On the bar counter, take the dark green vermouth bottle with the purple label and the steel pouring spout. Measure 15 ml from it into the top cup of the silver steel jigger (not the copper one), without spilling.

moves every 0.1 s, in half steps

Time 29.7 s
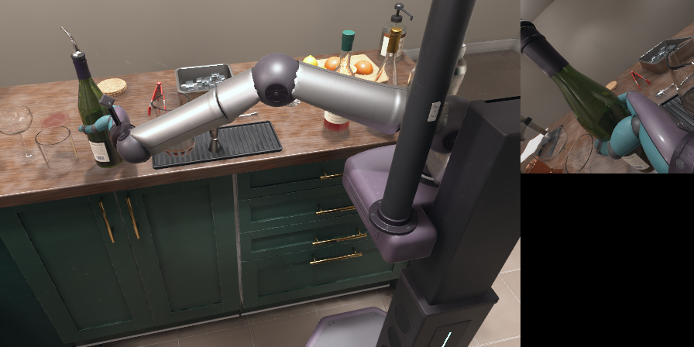C541 R392655478409530529531500595049t515513623i521576625m504576625r487582621l472591609e509600430

hold
hold
hold
hold
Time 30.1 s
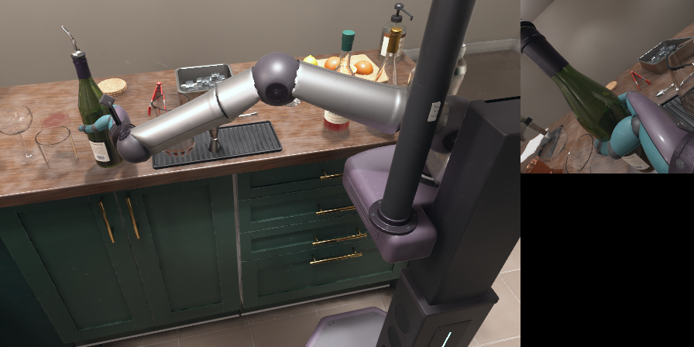C541 R393654478409530529531500595049t515513623i521576625m504576625r487582621l472591609e509600430

R504496498
R504500498
R504506498
R506510498
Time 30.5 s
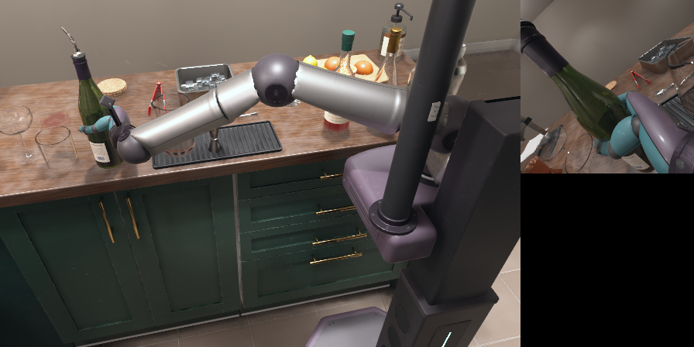C541 R392655478409530529531500595049t515513623i521576625m504576625r487582621l472591609e509600430

R506510498
R506510498t504532494l500497501
R504512496
R504514496
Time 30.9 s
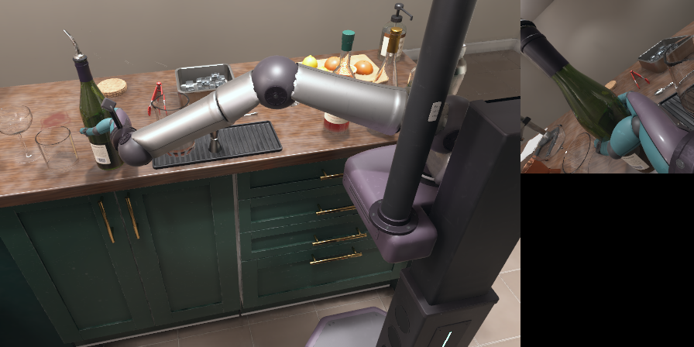C541 R393657479409529530531500595049t516513623i521577625m504576625r487582621l472591609e509601430

R504494498
hold
hold
hold
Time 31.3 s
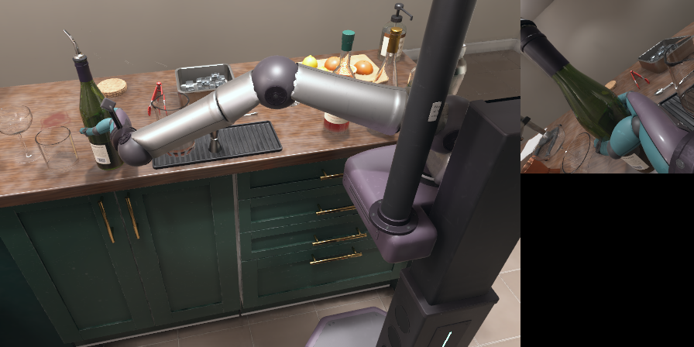C541 R393657479409530530531500595049t516513623i521577625m504576625r488582621l472590609e509601430

R504494498
hold
R502498498500500502500t501524497i500488499m500493498r500496499
Rt500508500i500496500m500498500r500499500l500499500
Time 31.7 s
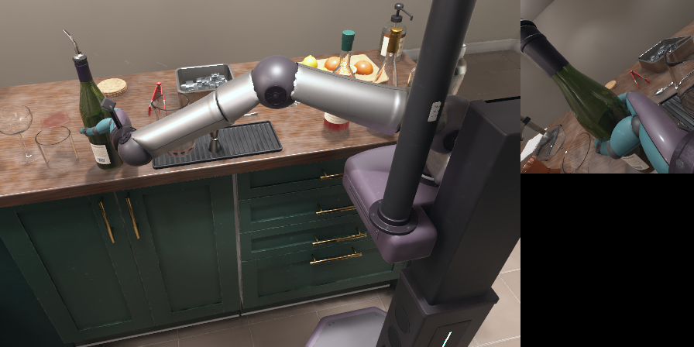C541 R393657479409529530531500595049t516512623i521577625m504576625r488582621l472590609e509601430

R504498496t500499500i500501500m500501500r500501500l500501500
Rt500498500i500503500m500503500r500504500l500503499
Rt501497500i500505500m500505500r500505500
Rt501486500i500519500m500516500r500513500l499513493
